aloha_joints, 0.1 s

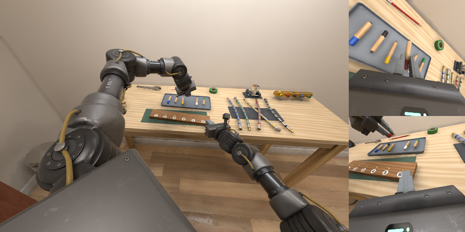R joints 60 -21 -79 49 -10 -14 -122, 593 354 33, 45 83 -33, 88 -47 0, 0. L joints 103 61 -114 85 -52 -27 -7, 655 584 84, 58 35 -74, 77 -51 37, 13. Torso joints 649. Camera 103 64 534, 49 58 -65, 76 -64 0
[1.796, 1.057, -1.986, 1.483, -0.910, -0.471, -0.122, 0.11, 1.045, -0.365, -1.387, 0.850, -0.170, -0.243, -2.135, 0.00, 0.649]

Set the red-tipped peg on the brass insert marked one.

[1.800, 1.135, -1.938, 1.533, -0.919, -0.418, -0.016, 0.00, 1.046, -0.370, -1.389, 0.833, -0.183, -0.241, -2.133, 0.00, 0.649]
